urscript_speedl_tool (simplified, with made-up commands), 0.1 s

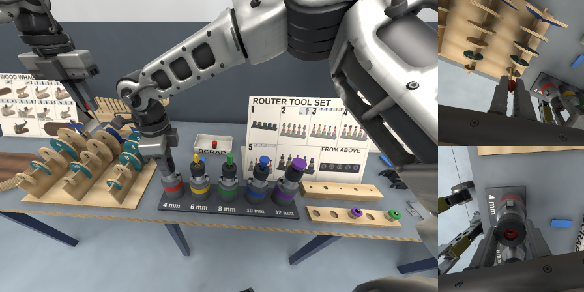R -145 311 273, 0 100 0, -11 0 99, 41. L -344 175 360, 0 100 0, 99 0 13, 10. Base. Camera 462, 0 66 75, 100 0 0

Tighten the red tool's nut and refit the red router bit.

right: speedl(in_tool([0.000, 0.000, 0.000, 0.00, 0.00, 0.00]), a=5)
right: rq_move(131)
left: speedl(in_tool([0.000, 0.000, 0.000, 0.00, 0.00, 0.00]), a=5)
left: rq_move(255)
set_base([0.000, 0.000, 0.00])
